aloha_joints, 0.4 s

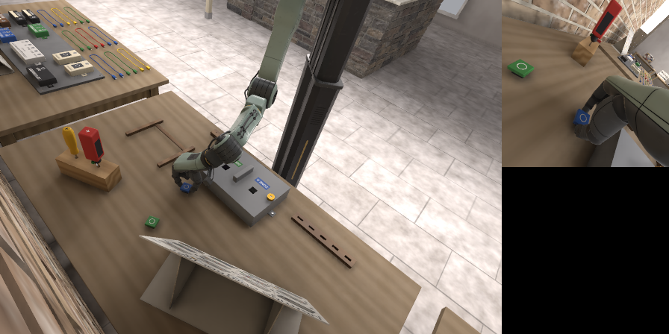R joints -70 27 67 -39 -96 89, 400 496 26, 2 -2 -100, 92 -39 3, 16, tips 20 29 148, 20 77 150, 8 53 84, -13 48 75. Torso joints 731. Base. Camera 317 1163 835, -13 -69 -71, -99 2 17
[-1.221, 0.479, 1.174, -0.677, -1.668, 1.554, 0.14, 0.020, 0.029, 0.148, 0.020, 0.077, 0.150, 0.008, 0.053, 0.084, -0.013, 0.048, 0.075, 0.731, 0.000, 0.000, 0.000]

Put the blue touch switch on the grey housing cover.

[-1.221, 0.478, 1.204, -0.679, -1.691, 1.536, 0.01, 0.021, 0.045, 0.145, 0.022, 0.062, 0.146, 0.008, 0.053, 0.078, -0.013, 0.049, 0.071, 0.731, 0.000, 0.000, 0.000]
